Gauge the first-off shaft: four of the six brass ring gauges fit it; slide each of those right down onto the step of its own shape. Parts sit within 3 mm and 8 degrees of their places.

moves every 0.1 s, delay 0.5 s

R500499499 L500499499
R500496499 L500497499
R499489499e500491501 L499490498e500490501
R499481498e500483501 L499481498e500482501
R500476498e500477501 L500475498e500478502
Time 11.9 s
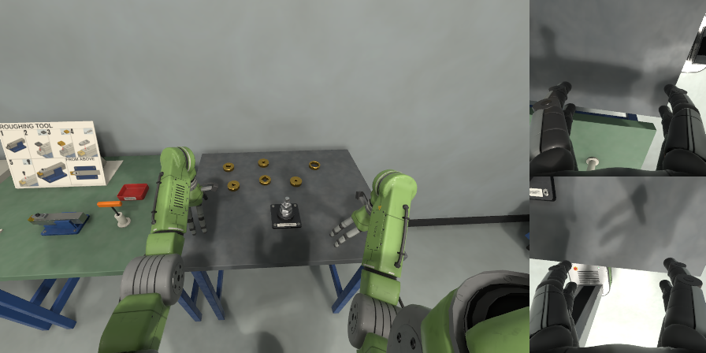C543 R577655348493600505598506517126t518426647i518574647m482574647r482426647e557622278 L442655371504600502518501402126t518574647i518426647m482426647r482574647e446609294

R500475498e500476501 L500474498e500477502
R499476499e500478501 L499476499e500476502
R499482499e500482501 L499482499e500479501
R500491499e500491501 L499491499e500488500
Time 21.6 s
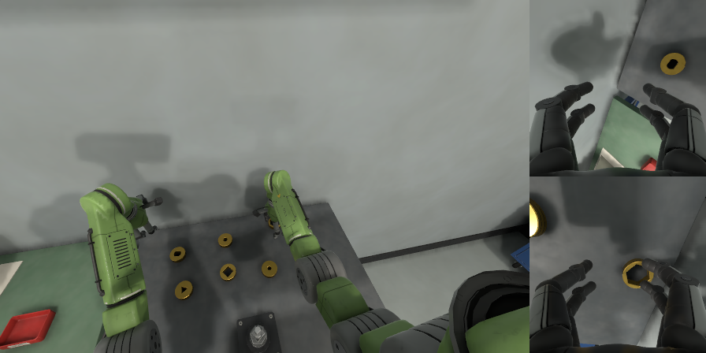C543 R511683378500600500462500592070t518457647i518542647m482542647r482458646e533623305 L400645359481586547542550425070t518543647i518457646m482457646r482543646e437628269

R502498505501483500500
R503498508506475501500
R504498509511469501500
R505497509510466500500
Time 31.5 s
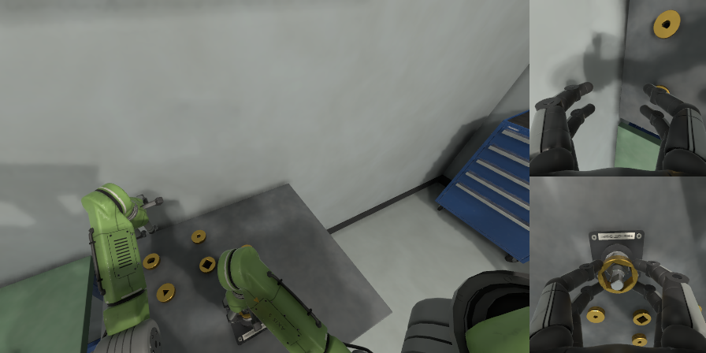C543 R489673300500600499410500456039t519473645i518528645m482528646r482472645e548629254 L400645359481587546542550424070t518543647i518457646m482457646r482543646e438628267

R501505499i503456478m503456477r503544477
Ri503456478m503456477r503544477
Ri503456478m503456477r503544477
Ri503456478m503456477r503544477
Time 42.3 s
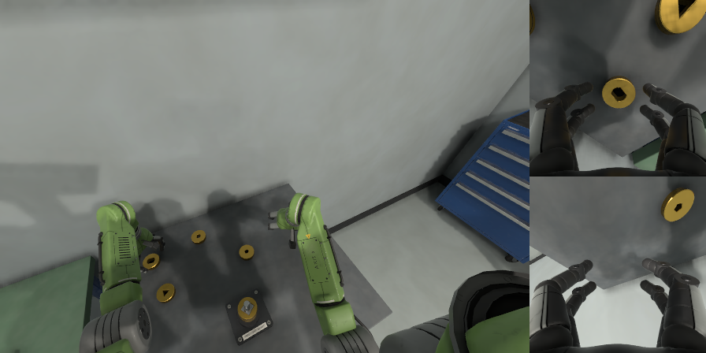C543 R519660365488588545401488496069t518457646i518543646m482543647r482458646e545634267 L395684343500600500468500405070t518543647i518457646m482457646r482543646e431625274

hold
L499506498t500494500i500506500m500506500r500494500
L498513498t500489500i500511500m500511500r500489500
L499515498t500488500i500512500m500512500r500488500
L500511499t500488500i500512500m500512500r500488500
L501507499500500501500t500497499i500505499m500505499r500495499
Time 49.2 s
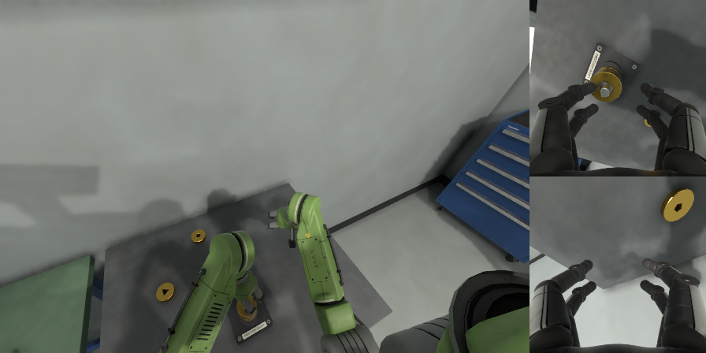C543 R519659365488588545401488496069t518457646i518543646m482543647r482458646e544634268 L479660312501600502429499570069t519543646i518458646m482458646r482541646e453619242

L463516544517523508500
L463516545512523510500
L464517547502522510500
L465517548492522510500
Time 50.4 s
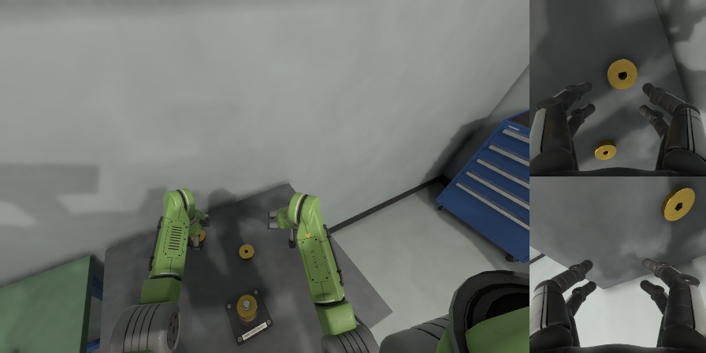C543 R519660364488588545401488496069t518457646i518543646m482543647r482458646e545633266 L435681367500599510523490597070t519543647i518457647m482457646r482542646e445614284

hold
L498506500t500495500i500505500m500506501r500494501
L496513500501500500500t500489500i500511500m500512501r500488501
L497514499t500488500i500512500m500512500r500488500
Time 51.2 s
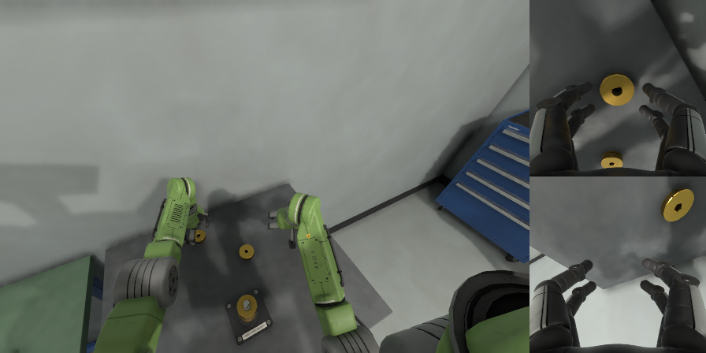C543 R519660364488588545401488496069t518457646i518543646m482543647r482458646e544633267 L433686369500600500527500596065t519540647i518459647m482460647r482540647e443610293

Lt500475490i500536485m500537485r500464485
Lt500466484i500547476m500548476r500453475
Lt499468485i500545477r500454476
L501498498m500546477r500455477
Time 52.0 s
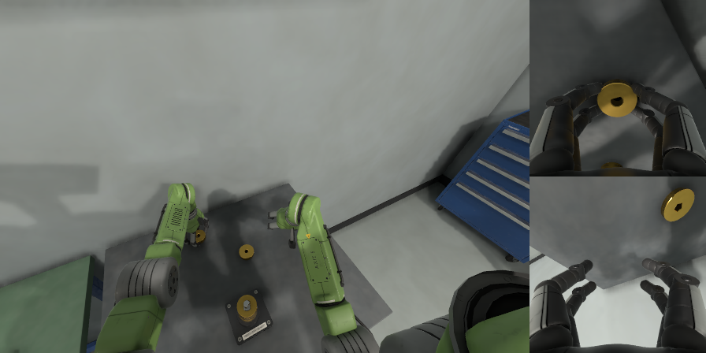C543 R519660364488588545401488496069t518457646i518543646m482543647r482458646e544633266 L433690369500600501527499596038t520526646i518472646m482471646r482527646e443612293

L527478466500466500500t499471487i500543479r500457478
L528480465499465500500
L528482466499464499500
L527482467499464499500
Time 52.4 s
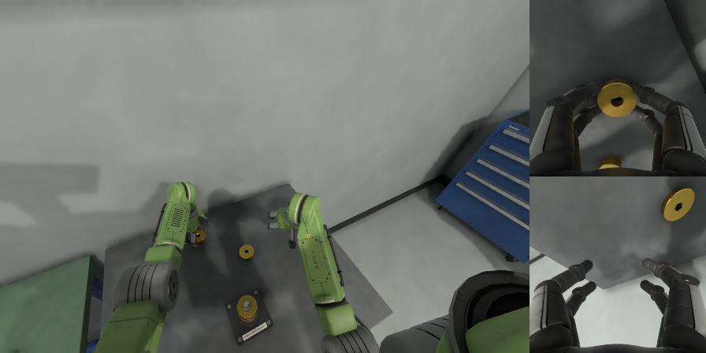C543 R519660364488589545401488496069t518457646i518543646m482543647r482458646e545633266 L437684364500600501512499599038t519526646i518472646m482471646r482527646e445613287

L527482466498464500500
L528482466499464500500
L528482466499464499500
L528482466499464499500
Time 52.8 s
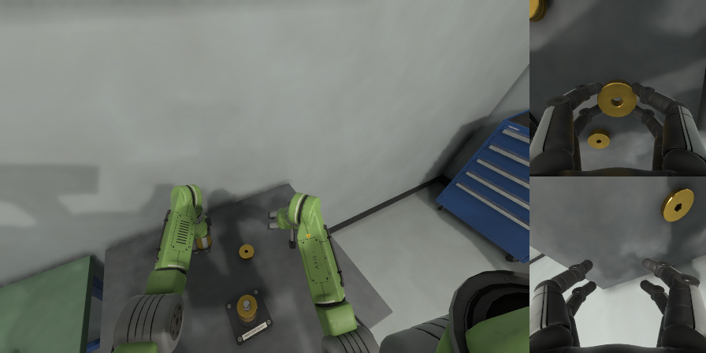C543 R519660364488588545401488496069t518457646i518543646m482543647r482458646e544633267 L446676352500600501467499594038t520526646i518472646m482471646r482527646e450618273

L528482466499464500500
L527482466499464500500
Re500501501 L527482466499464499500e502494478
L528483466499464499500e500493479
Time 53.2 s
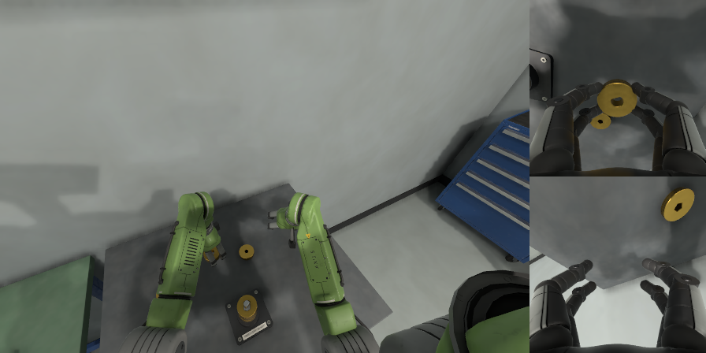C543 R519660364488588545401488496069t518457646i518543646m482543647r482458646e544633267 L460669336500600501419499559038t520526646i518472646m482471646r482527646e453621260

L528486465499464500500e500497482
L528489465499465500500e499500483
L526493467500467500500e497499484
L524497470500470499500e496499486
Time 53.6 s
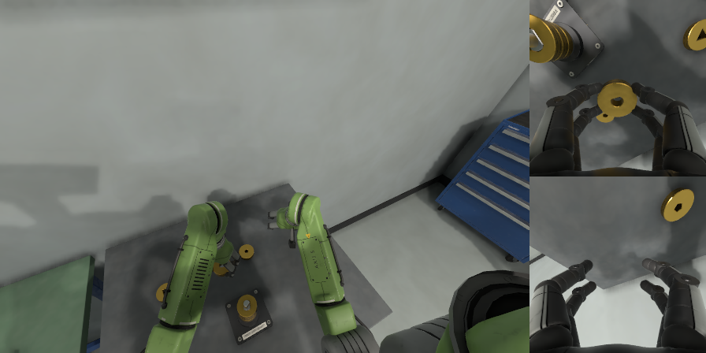C543 R519660365488588545401488496069t518457646i518543646m482543647r482458646e544633267 L470662323499600501401499516038t520526646i518472646m482471646r482527646e454621249

L519500477499477499500e497499491
L513501484499485499500e498500494
L506502492499493500500e498500497
L502503497500498500500e499501498
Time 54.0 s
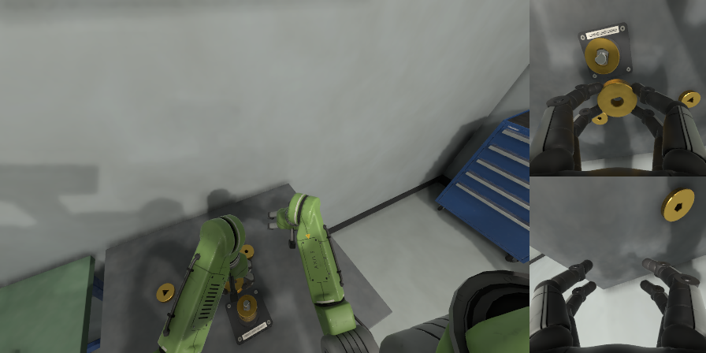C543 R519660365488588545401488496069t518457646i518543646m482543647r482458646e544634267 L482658309499600500407499464038t520525646i518472646m482471646r482527646e454621241

L500502499e499500499
hold
hold
hold
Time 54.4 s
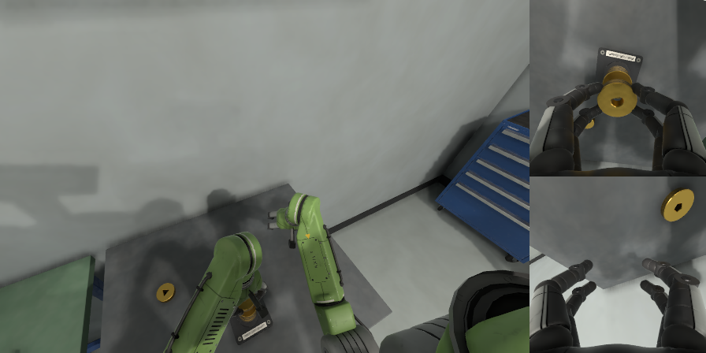C543 R519660365488588545401488496069t518457646i518543646m482543647r482458646e544634267 L489658301499600500422499438038t520526646i518472646m482471646r482527646e453621238

Li501543479m501544479r501457478
Li501543479m501544479r501457478
L500500499t498471487i501543479m501544479r501457478
L500502499i501543479m501544479r501457478
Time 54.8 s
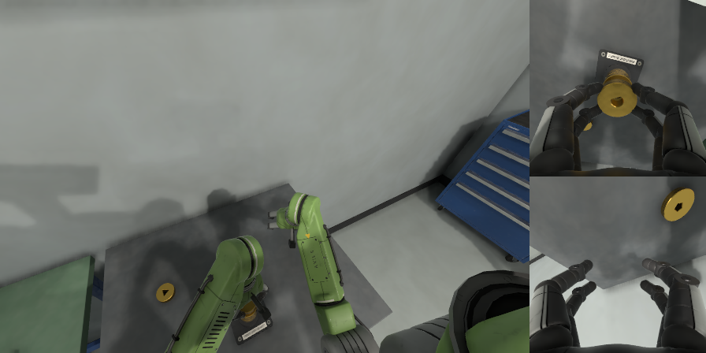C543 R519660365488588545401488496069t518457646i518543646m482543647r482458646e544634267 L489659300499600500422499438038t520526646i518472646m482471646r482527646e452621237

L500505498i501543479m501544479r501457478e499501499
L500507498i502543479m501544479r501457478e499500498
L500508499500499500500i502543479m502544479r502457478e499502499
L500508498i502543479m502544479r502457478
L500507498i502543479m502544479r502456478
L501505499i502543479m502544479r502456478
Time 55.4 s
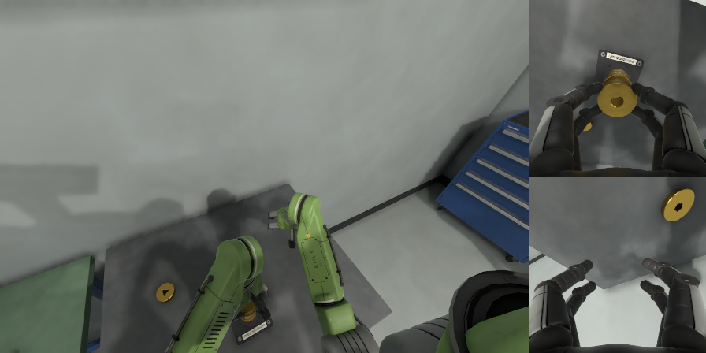C543 R519660365488588545401488496069t518457646i518543646m482543647r482458646e544634267 L489661300499600499422499438038t519526646i518472646m482471646r482527646e452622237

L501503499i502543479m502544479r502457478
Li502543479m502544479r502457478
Li502543479m502544479r502456478
Li502543479m502544479r502456478
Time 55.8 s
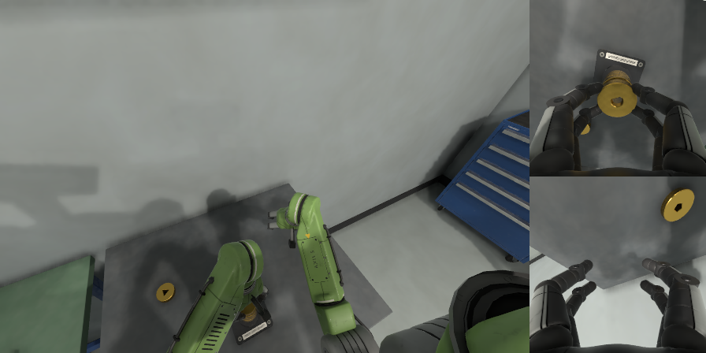C543 R519660365488588545401488496069t518457646i518543646m482543647r482458646e544633267 L489664300499600499422499437038t519526646i518472646m482471646r482527646e452623236

L500500498t499477491i501534486m501535486r501465485
Lt500492498i501512497m501513497r501487497
L500499499t500501500i500500501m500500501r500500501
Lt500501500i500499500m500499500r500501500
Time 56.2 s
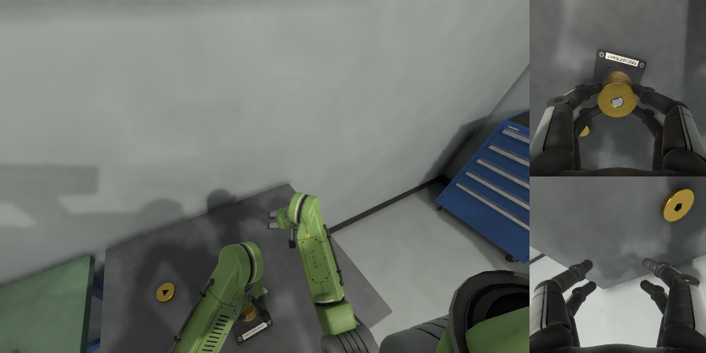C543 R519660365488588545401488496069t518457646i518543646m482543647r482458646e544633267 L489666300499600500422499437038t519526646i518472646m482471646r482527646e452624237

L500498499t500501500i500499500m500499500r500501500
L500488501t500501499i500499499m500499499r500501499
L498478508503499499500t499506500i500495500m500495500r500505500
L493479526509496497500t499513500i500489500m500489500r500512500
L489484542513493495500t499517501i500484501m500485501r500516501
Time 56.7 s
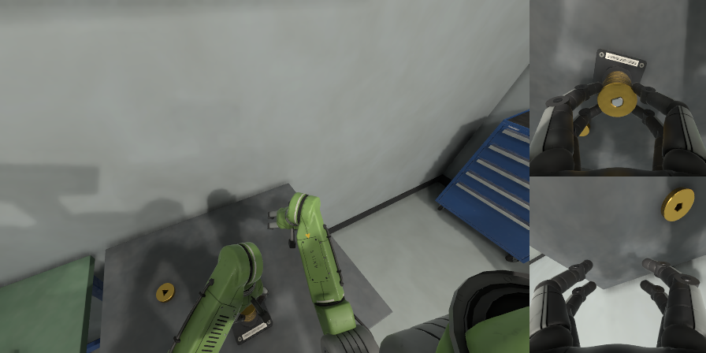C543 R519660365488588545401488496069t518457646i518543646m482543647r482458646e544633267 L488665300499600499422499437042t520528646i518470647m482469646r482529647e452624236

L487480549516491494500t500518500i500482500m500483500r500518500
L487474548518490493500t500512500e503507512
Re500500500 L489469543518491493500e502505512
L490468537516492493500m500498500
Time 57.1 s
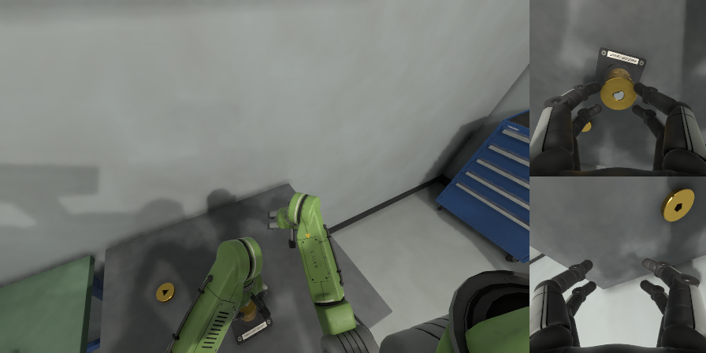C543 R519660365488588545401488496069t518457646i518543646m482543647r482458646e544633268 L487659306502600505424505435054t519535646i518465646m482464646r482535647e453622238

L493479526513494494500
L496493515509496496500
L498500506505498498500
hold
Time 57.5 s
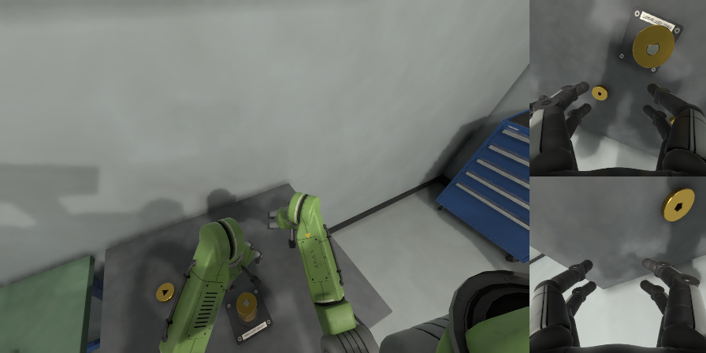C543 R519659365488589545401488496069t518457646i518543646m482543647r482458646e544633267 L482648327509595529435528429088t519552646i518448647m482448646r482552647e454625244

hold
hold
hold
hold
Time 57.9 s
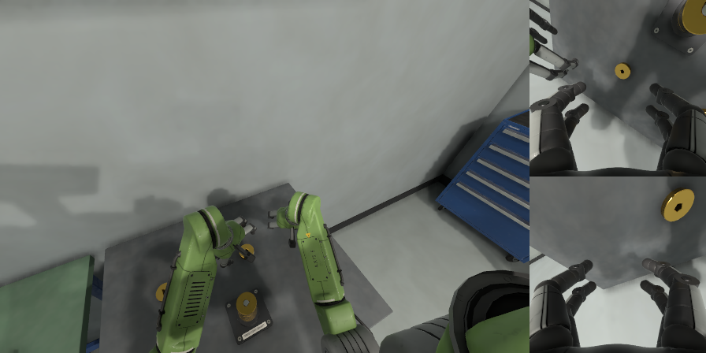C543 R519659365488588545401488496069t518457646i518543646m482543647r482458646e544633267 L480642336513590542442541430090t519553646i518447646m482447647r482553647e454628247

L499499498
hold
hold
hold
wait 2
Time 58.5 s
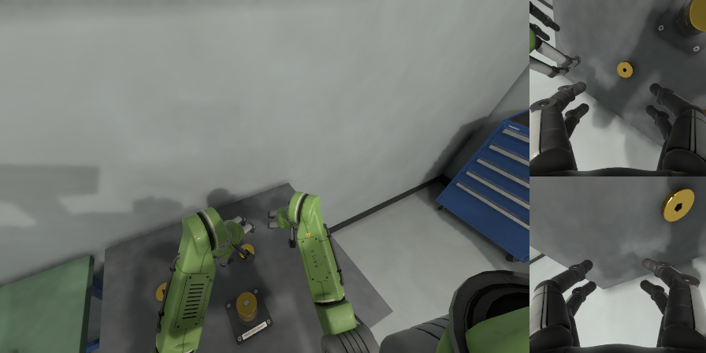C543 R519659365488588545401488496069t518457646i518543646m482543647r482458646e544633267 L480643336513589543442542430090t519553646i518447646m482447647r482553647e454628246

hold
hold
hold
hold
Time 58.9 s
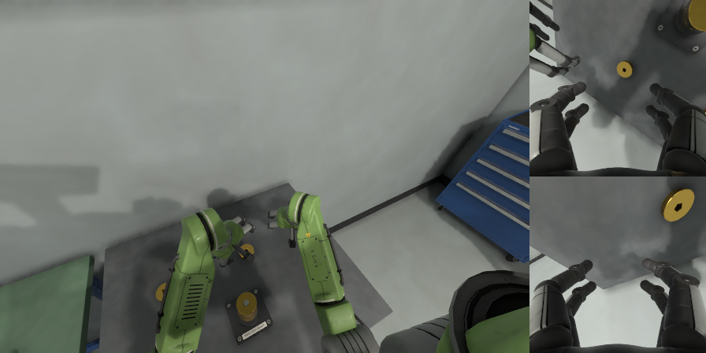C543 R519659365488588545401488496069t518457646i518543646m482543647r482458646e544633267 L480642336513589543442542430090t519553646i518447646m482447647r482553647e454628246

hold
hold
hold
hold
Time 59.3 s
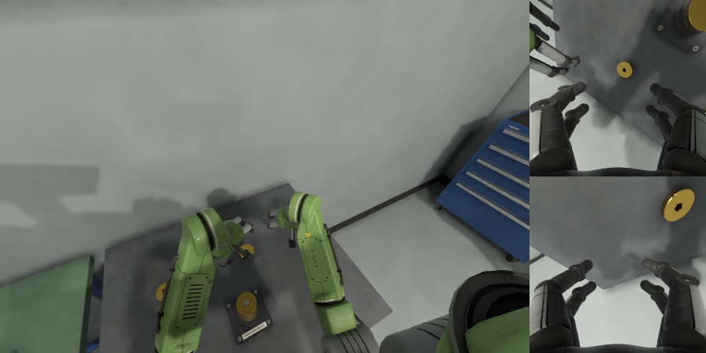C543 R519659365488588545401488496069t518457646i518543646m482543647r482458646e544633267 L480642336513589543442542430090t519553646i518447646m482447647r482553647e454628246

done
